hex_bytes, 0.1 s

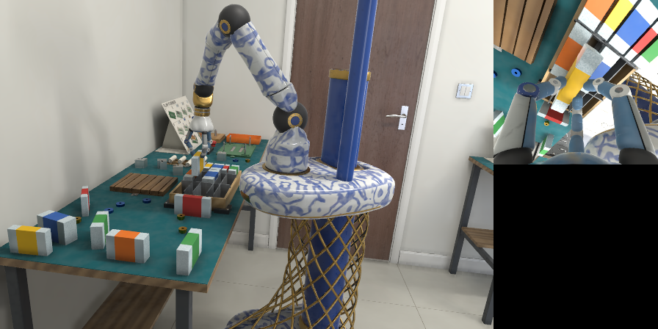R -161 380 1417, -4 100 0, 99 4 -10, 27, tips 0 -25 147, 16 12 145, -16 13 145. Base. Camera 1342, 1 28 96, 100 -5 0

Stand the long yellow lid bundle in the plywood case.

82B81B82F8067FF837E92800800800800800800800800800800800800
